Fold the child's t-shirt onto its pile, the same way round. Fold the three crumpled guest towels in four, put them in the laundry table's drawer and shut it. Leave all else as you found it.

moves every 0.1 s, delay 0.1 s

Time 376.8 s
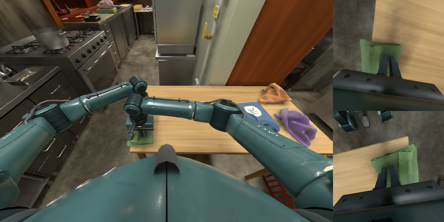C549 R476630316500600501400500500004e549575303 L473630345500600500600500500008e415573297 E500549

L501503500500500500503
L500500500500500500503
R500500500 L500500500500500500496
hold
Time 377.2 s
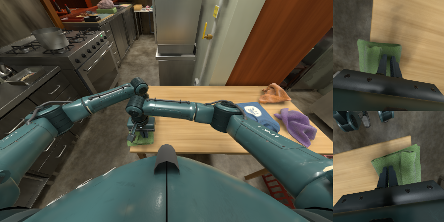C549 R476631316500600501400500500004e550575303 L473631345500600500600500500004e415574297 E500549

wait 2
R500501500
hold
R500501500 L500501500
R500501500 L500502500
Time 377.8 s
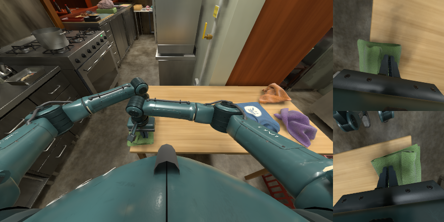C549 R476631316500600501400500500004e550575303 L473631345500600500600500500004e415574297 E500549

R500502500500500500497 L500502500
hold
R500501500500500500505 L500501500
R500501500 L500502500
